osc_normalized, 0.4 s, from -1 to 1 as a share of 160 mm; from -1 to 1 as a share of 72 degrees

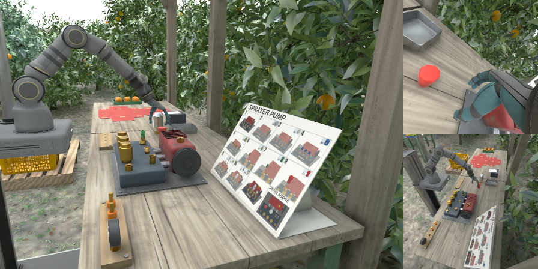R 567 73 116, -8 1 -100, 94 -34 -8, 61, tips 13 2 104, 20 76 105, 6 76 105. Base. Camera 310 -1190 412, 35 90 -27, 94 -35 3

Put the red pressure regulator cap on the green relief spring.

[0.139, 0.297, -0.102, 0.007, 0.009, 0.082, -0.51, 0.000, 0.000, 0.000, 0.000, 0.000, 0.000, 0.000, 0.000, 0.000, 0.000, 0.000, 0.000]
